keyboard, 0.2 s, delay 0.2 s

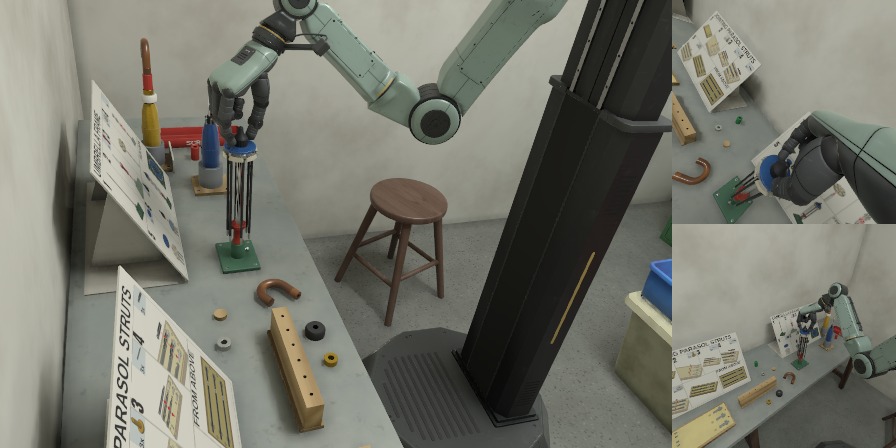R -125 465 963, 0 100 -2, -75 -1 -67, 16, tips 16 31 149, 24 79 150, 9 54 84, -13 51 75. Base. Camera 757, 6 55 83, 99 -12 0

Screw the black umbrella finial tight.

> x16 thumb 3 5 0 index -3 -5 -1
